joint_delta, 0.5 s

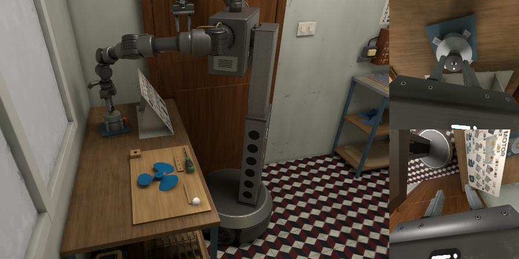R joints 152 -3 -102 110 -46 52 -87, 312 46 533, 0 0 -100, 82 58 0, 48. L joints 88 17 -120 46 -66 19 -41, 663 302 143, 0 0 -100, 27 -96 0, 37. Torso joints 849. Base. Camera -280 1459 842, 30 -80 -52, -94 -35 -2

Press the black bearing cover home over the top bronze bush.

L486493496484510501496491 B500500500
